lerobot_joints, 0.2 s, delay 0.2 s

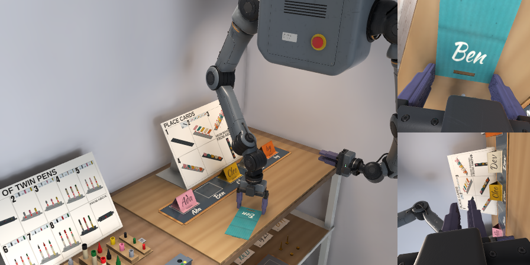R joints 10 12 -41 39 -71 39 52, 254 22 183, 0 100 0, 0 0 -100, 16. L joints 5 33 -111 84 11 -51 -63, -41 158 22, 0 0 -100, -30 95 0, 90. Torso joints 786. Base. Camera -1274 -601 1004, 70 58 -42, 65 -76 1
{"right_j1.pos": 10.4, "right_j2.pos": 12.0, "right_j3.pos": -41.2, "right_j4.pos": 39.3, "right_j5.pos": -71.3, "right_j6.pos": 39.0, "right_j7.pos": 52.0, "right_grip.pos": 17, "left_j1.pos": 4.6, "left_j2.pos": 32.7, "left_j3.pos": -111.1, "left_j4.pos": 84.3, "left_j5.pos": 11.0, "left_j6.pos": -51.4, "left_j7.pos": -63.5, "left_grip.pos": 95, "t1.pos": 785.6, "forward.pos": 0.0, "left.pos": 0.0, "turn_left.pos": 0.0}

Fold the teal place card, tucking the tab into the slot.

{"right_j1.pos": 10.4, "right_j2.pos": 12.0, "right_j3.pos": -41.3, "right_j4.pos": 39.2, "right_j5.pos": -71.3, "right_j6.pos": 39.1, "right_j7.pos": 51.9, "right_grip.pos": 17, "left_j1.pos": 6.3, "left_j2.pos": 37.8, "left_j3.pos": -111.8, "left_j4.pos": 95.2, "left_j5.pos": 13.2, "left_j6.pos": -56.8, "left_j7.pos": -64.4, "left_grip.pos": 92, "t1.pos": 785.7, "forward.pos": -0.1, "left.pos": 0.0, "turn_left.pos": 0.0}
